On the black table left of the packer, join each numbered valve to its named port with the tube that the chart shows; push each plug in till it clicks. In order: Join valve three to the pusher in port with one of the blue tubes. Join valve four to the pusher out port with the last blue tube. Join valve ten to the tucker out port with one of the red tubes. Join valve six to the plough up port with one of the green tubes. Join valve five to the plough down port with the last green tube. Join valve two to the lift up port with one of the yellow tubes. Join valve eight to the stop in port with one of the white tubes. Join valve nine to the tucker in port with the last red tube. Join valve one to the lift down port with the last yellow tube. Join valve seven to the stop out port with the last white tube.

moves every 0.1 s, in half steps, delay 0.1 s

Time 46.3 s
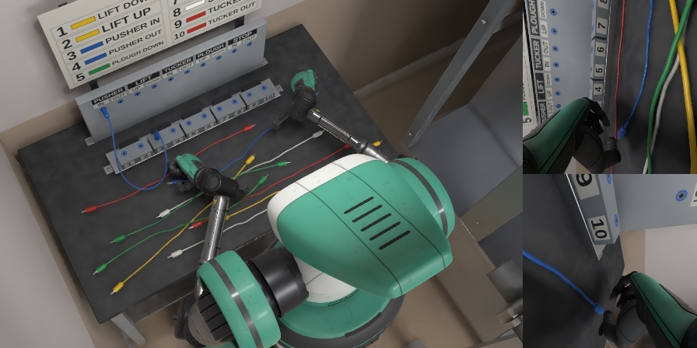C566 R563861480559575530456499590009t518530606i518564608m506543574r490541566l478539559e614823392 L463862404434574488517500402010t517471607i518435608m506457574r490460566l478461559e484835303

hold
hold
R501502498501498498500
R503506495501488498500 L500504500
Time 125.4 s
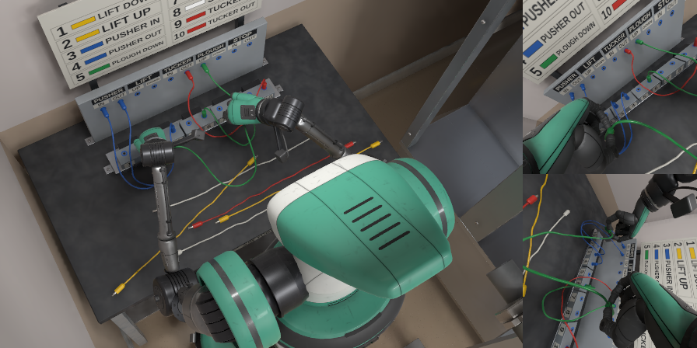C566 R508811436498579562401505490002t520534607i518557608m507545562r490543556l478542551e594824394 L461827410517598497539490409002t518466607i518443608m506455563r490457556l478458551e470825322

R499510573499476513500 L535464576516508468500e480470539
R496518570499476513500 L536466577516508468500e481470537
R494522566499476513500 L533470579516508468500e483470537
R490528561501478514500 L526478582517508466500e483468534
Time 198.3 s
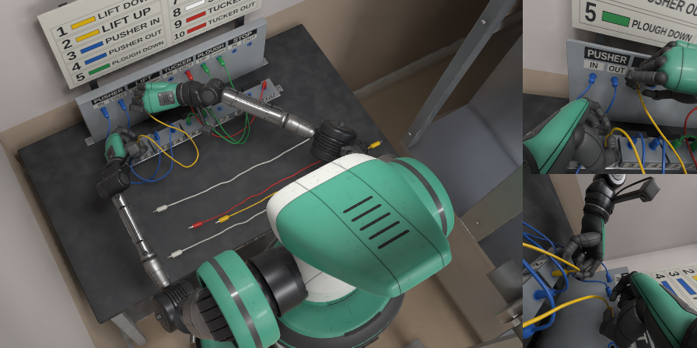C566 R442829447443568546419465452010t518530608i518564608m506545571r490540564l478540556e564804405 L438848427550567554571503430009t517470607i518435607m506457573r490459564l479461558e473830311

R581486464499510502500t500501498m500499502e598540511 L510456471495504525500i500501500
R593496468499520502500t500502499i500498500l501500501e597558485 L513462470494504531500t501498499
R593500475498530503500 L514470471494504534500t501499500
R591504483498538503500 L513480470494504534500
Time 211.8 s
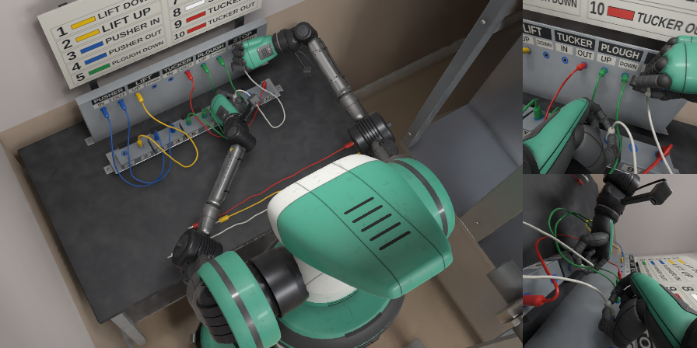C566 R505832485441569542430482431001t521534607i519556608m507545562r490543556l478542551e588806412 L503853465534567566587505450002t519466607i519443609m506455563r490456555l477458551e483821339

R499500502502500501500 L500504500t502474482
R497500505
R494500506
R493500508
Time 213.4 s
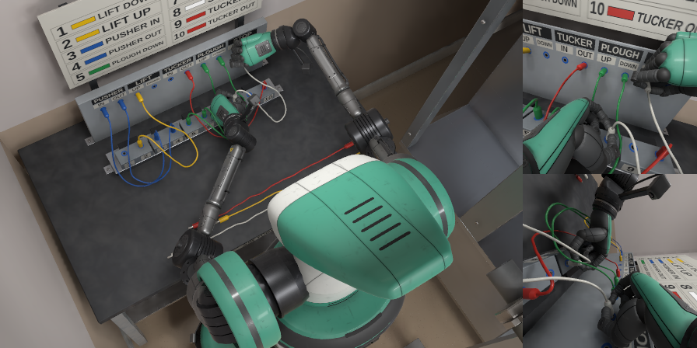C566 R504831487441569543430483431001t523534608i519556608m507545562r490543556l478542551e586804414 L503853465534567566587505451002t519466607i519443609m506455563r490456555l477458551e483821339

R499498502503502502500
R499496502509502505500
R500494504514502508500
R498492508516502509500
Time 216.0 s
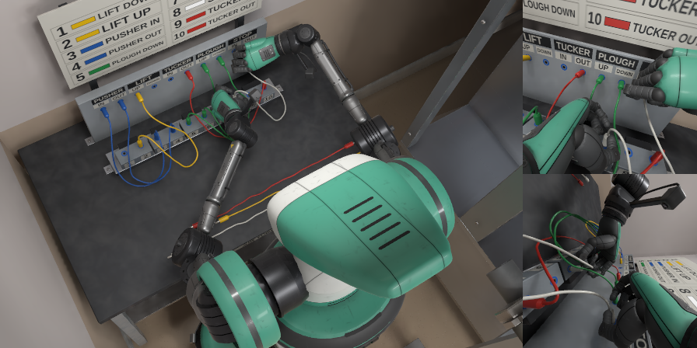C566 R506831484441568543430483431009t518530606i518564608m507544574r490540566l478539559e591808411 L503848466534567566587505451006t517468607i518438608m507457574r490460566l478461559e483820340

Rl501500501
Rl501500501
R500500500498504499500i500499500
R500500500496516495500t500504498i501496498m500500499r500500499l500499500 L498500499501498503500
R500500500496524495500t499503500i500497500m499500500r500500501 L497500498t500497500i500504500
R501498498497518498500t499504500i500495500 Lt500496500i500505500
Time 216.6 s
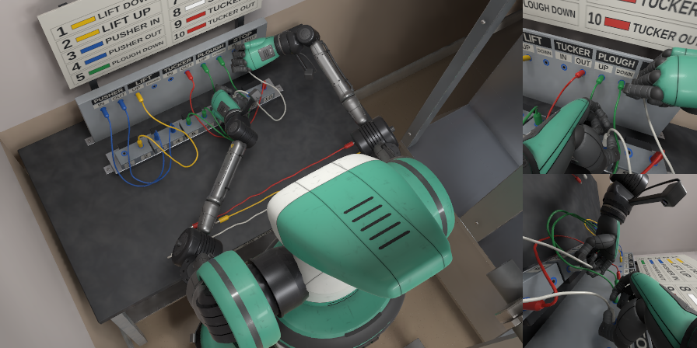C566 R506831484444570545426483435008t518530606i518563608m507544574r490540566l479539559e592809410 L503848466533567567587506451006t517468607i518438608m507457574r490460566l478461559e483820340

R499498497i500496501m500500501r500500501l500500501 L498498499
R497498501t500502500i500495500 L497500501t500497500i500505500
R498500503t500502500i500495500 L499502502i500505500
R497498505t500502500i500495500 L500504500t500498500i501505500
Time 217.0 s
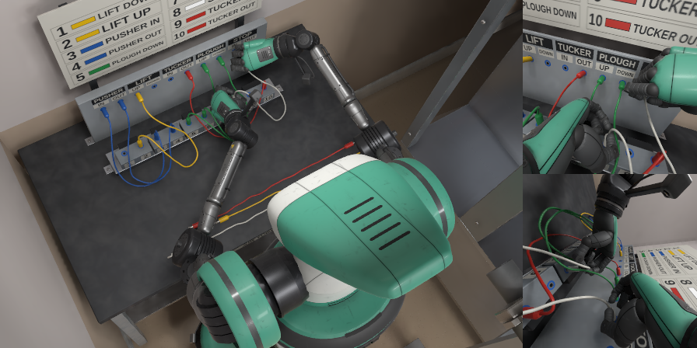C566 R506831484449571548421482441001t517535606i518557608m506543574r490540567l478539560e593811409 L503849466532567567587506451000t517464607i519444608m507457574r490460566l478461559e483820340

R496498507t500497500i501495500 L500508500t500498500i501505500
R495498509t500501499i501497498r500500499l501500499 L500512500t500497500i501505499
R492500514t501512493i503489492m500500497r500500497l501501498 L500516500t500496500i501505499
R491502516t502522487i504483486l501500497 L497524501t500499499i500502499e497498501
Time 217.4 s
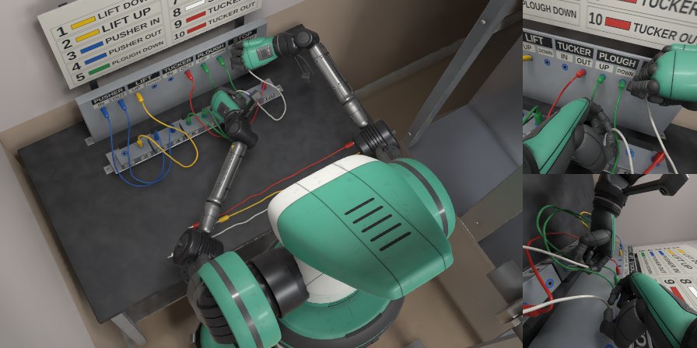C566 R506831485448571548421482441001t518533606i519555608m506544574r490540566l478539560e592810410 L503849466532567567587507451000t518463607i519448608m506457574r490460566l478461559e484821340

R489500519t502524484i505479484m500500497r500500497l501500497 L497530501t501489494i502511493m500500498r500500498l501500499
R488500521t500524484i505480486m500500497r500500497l501500497 L495534501t501481487i503518486m500500497r500500497l501500497
R489502519t499520487i503484491m500500497r500500497 L495536501t502477484i505521483m500500497
R491500516m500500497r500500497l500500498 Lm500500497r500500497
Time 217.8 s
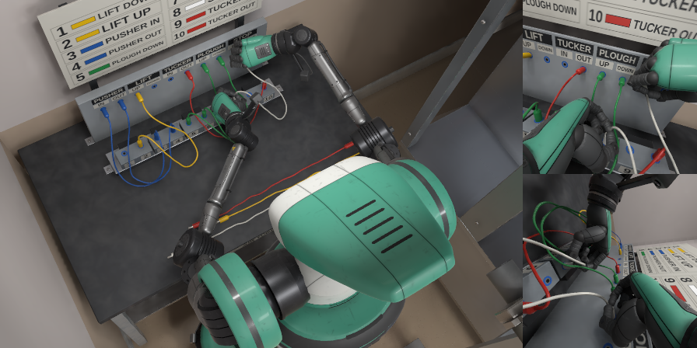C566 R505831487448571548421482441000t522538605i520551603m507544571r490540563l479539556e590808411 L503851466532566567587507451000t519461605i519449607m507457572r490460565l479461558e483820340

R493500517502500501500m500500497r500500497l500500498 Li505520485m500500497r500500497l501500498
Rt500521486i504482489m500500497l500500498 Lm500500497l501499498
Rm500500497r500501497l500501498 Lm500500497r500500497l500499498
Rm500500497 Li505520485m500500497l500500498
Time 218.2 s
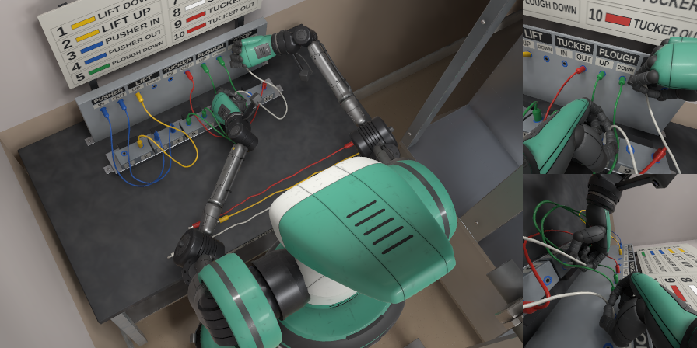C566 R505831487448571548421482441000t522538605i520550604m507544566r490540559l479539553e590808411 L503851466532566568587507451000t519460605i520449606m507456568r490460561l479460555e484820340

Rt500522485l500501499 Lm500500497r500499497l500500498
R493502517r500501499 L495524501t502479486r500500498
R498502508t499514492i502490494m500500502r500500502l500500501 L497512501t501486492i503512492m500500501r500500501l500500501
R502500501t497502498i500504501m500500504r500500504l501499505 L500500500t499500500i500497499m500502504r500502503l500500503
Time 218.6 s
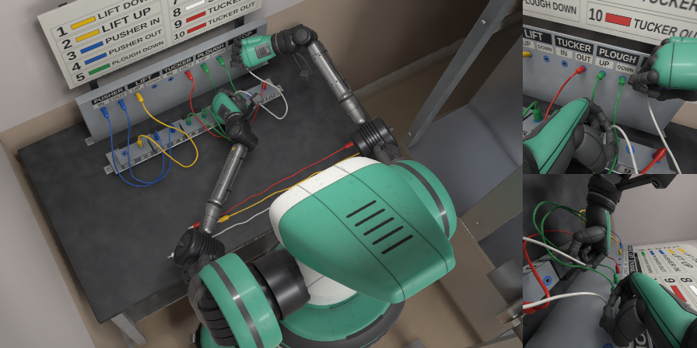C566 R505830486448571548421482441000t522538605i520550605m507544564r490541557l478541552e590808411 L503851466532566568587507451000t519460605i520449606m507456565r490459558l479460553e484820340

R503500499t496493501i498513503m500500509r500499508l500499504 L500498500t498509501i498487501m500500507r500500506l500501503
R505494496t496491501i498514503 L498492496t498511502i498486501
R514482485t496489502i498512502m499500506l500500502 L496478484t499511502i498488502l501502503
R521468473500502500500i499504500r500500502 L495462469t500504501i500496501m500500502r500500502
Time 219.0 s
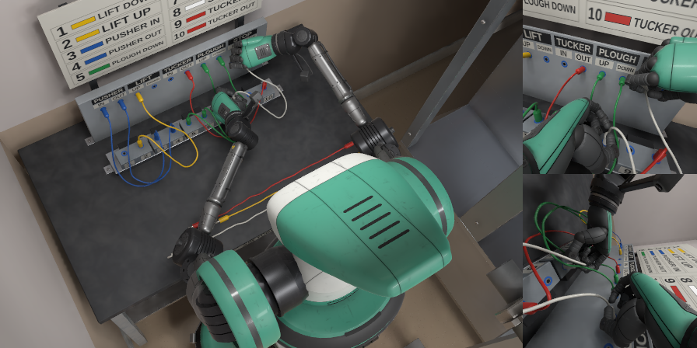C566 R505830486448571548421482441007t518532606i518563608m507544573r490540565l478540556e593810410 L503850465532567567587506451007t517469606i518437607m507457572r490460564l479461556e482821339

R528452463498508496500t500499500i499500500 L498446452i500501500m500500502r500500502l500500502
R535440460492516493500i500498500l500500502 L501438436i500502500e464512458
R535448465489524491500 L505438420t500499500l500499501e462514450
R533462471488528488500t500501500 L506448411501500503500e467516446
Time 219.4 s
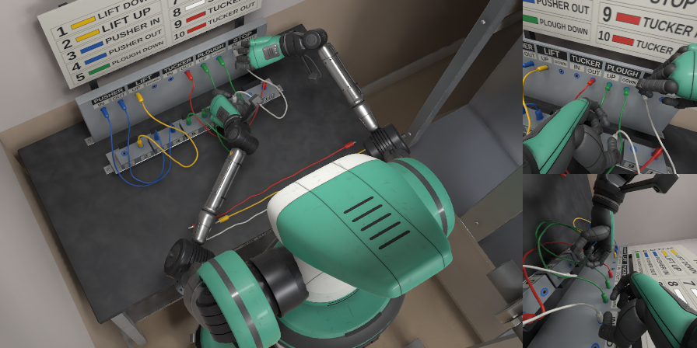C566 R512819478455574550416483449011t517529607i517565608m506543574r490540566l478539558e603813407 L503838454532567567587507452010t518471607i518436608m507457574r490460566l479461558e476824330

R534474473488532488500e542498495 L500464412499498513500l500500501
R537480473489534487500 L496478419496496523500
R541486473489534487500 L493490433494492531500
R544492472489534487500 L491498444492490534500
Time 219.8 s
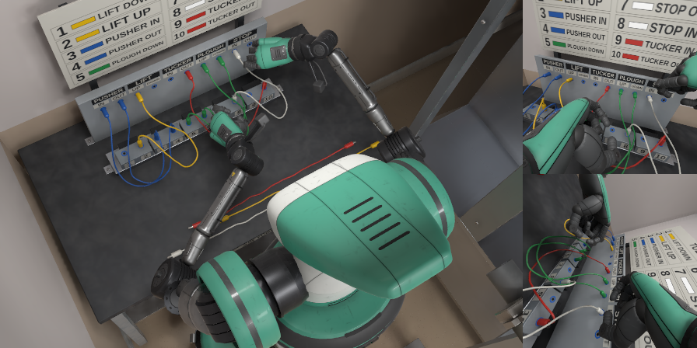C566 R520815473472581552406487469010t517529607i518565608m506543574r490540566l478539559e610813406 L502831437525570567587514453009t518470607i518436608m507457574r490460566l479461559e471826322

R546496473492532486500 L488502449492488534500
R547498474495532485500 L485506450490488533500
R549500475495534485500 L484510449485486533500e493500496
R549500475496536486500 L481512449482486531500
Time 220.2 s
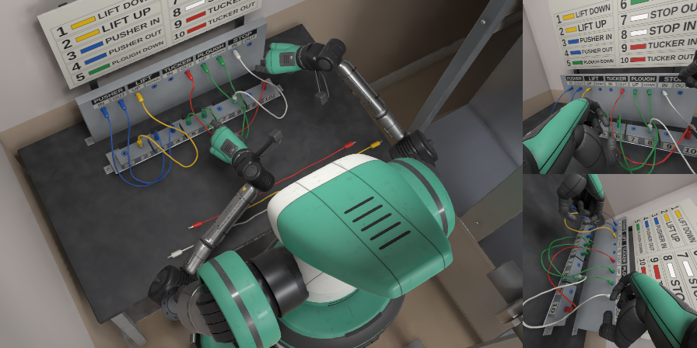C566 R530814467493585551400496493010t517529607i518565608m506543574r490540566l478539559e617813403 L499832425501578563585533459009t518470607i518436608m507457574r490460566l478461559e470827318

R550502478498536487500 L481514449478488529500
R552504479501534487500 L481516449475490527500
R553506477501534487500 L480516451473492526500
R553506477503536488500 L479518453471494522500
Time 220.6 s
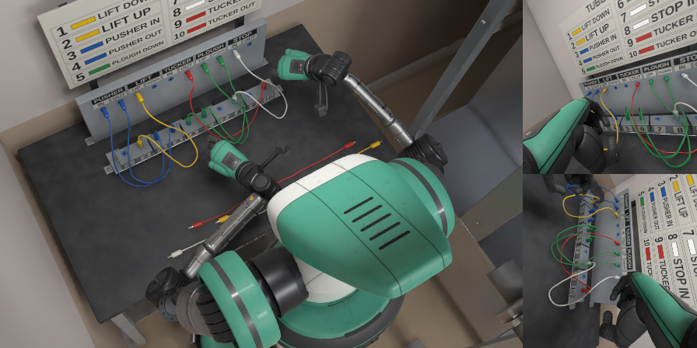C566 R544815461516586549403506523010t517529607i518565608m506543574r490540566l478539559e624813400 L493835412476585548579545459009t518470607i518436608m507457574r490460566l478461559e469827317

R553508477506536490500 L480518456468496519500e501502491
R552510479508534491500 L481518457467498518500e511510485
R552512479509534492500 L482518459466500515500e516512481
R552514479508536493500 L483518462465502512500e517512480
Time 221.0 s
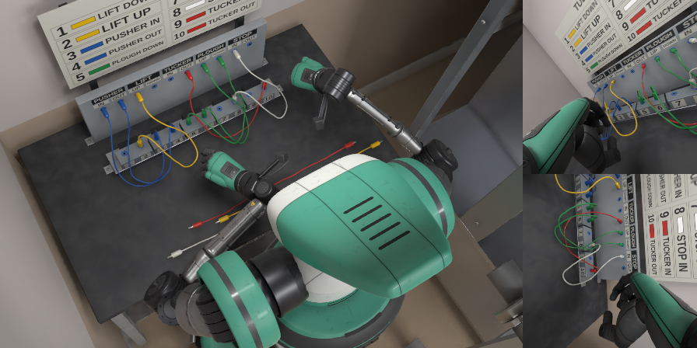C566 R556817456534582546413510548010t517529607i518565608m506543574r490540566l478539559e630813396 L488839402463589527574545450009t518470607i518436608m507457574r490460566l478461559e470828313

R550516478510536494500 L483516465465504512500e517510480
R549518480512536495500e519510472 L482518467465504512500e514512480
R549520480511534497500e518512469 L484520468466506510500e514510480
R546524481512534500500 L486520469467508509500e514510480
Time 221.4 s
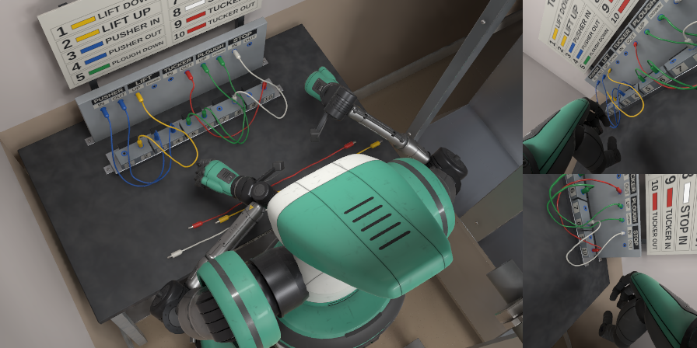C566 R566820452547578542427508567010t517529607i518565608m506543574r490540566l478539559e634814391 L485843394457590507569538439009t518470607i518436608m507457574r490460566l478461559e472830310

R547530479513534498500 L487516471465510508500e514508480
R546538476512532500500 L488518472465512508500e516508481
R551556472509524501500 L488520472467512509500e517508480
R554576467504516500500 L488522472467512509500e517508480
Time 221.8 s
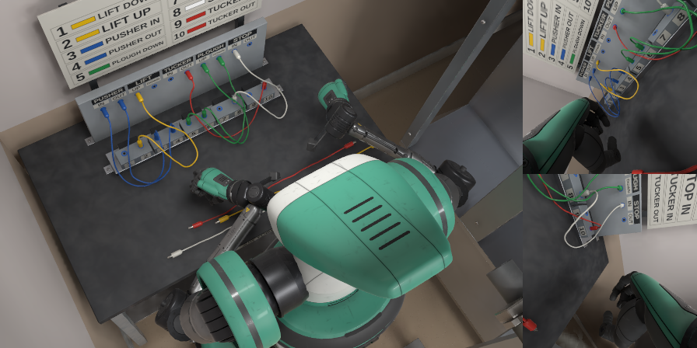C566 R577826447556575535446501584010t517529607i518565608m506543574r490540566l478539559e639815383 L482847387452587487563524426009t518470607i518436608m507457574r490460566l478461559e475832306

R547590467503508499500 L491522472467514509500e517508480
R535596472 L492524470468514507500e517508475
R522594478 L492536465473514507500e523508460
R514586485 L492548463478510506500e527508449
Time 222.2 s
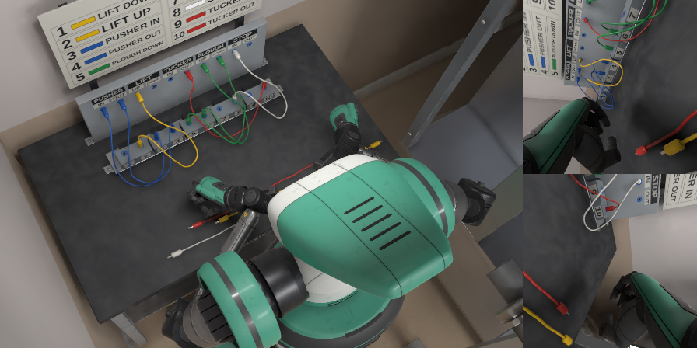C566 R586845441558575533452498588010t517529607i518564608m506543574r490540566l478539559e649812371 L480851380445578472554508416009t518470607i518436608m507457574r490460566l478461559e479834301

R507572488 L495552469489506503500e528506452
R505554491500498500500 L499544481497502501500e517502466
R502528497 L501524491
hold
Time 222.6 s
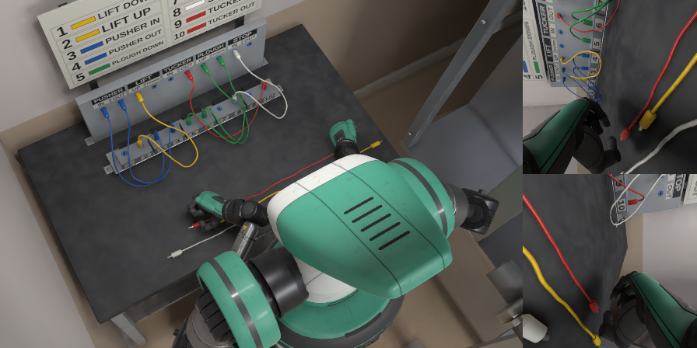C566 R588860439558574533452498588010t517529607i518564608m506543574r490540566l478539559e650813366 L478861373441574467549500413009t518470607i518436608m507457574r490460566l478461559e484835291

L500502500
hold
R500502500 L500502500500502500500
R501512498500498500500 L498512499500510500500
